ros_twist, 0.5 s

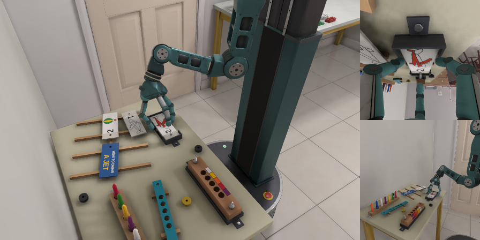R 383 3 34, -2 62 -78, -88 37 31, 76, tips 0 -47 153, 40 23 152, -40 23 153. Base. Camera 654 673 678, -34 -67 -66, -89 46 -1

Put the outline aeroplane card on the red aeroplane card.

twist: {linear: {x: 0.000, y: 0.005, z: 0.028}, angular: {x: -0.02, y: 0.02, z: -0.25}}
gripper: {position: 0.077}
thumb: {thumb_x: 0.000, thumb_y: -0.002, thumb_z: 0.000}
index: {index_x: 0.000, index_y: 0.000, index_z: 0.000}
middle: {middle_x: 0.000, middle_y: 0.000, middle_z: 0.000}
cmd_vel: {linear: {x: 0.000, y: 0.000}, angular: {z: 0.000}}
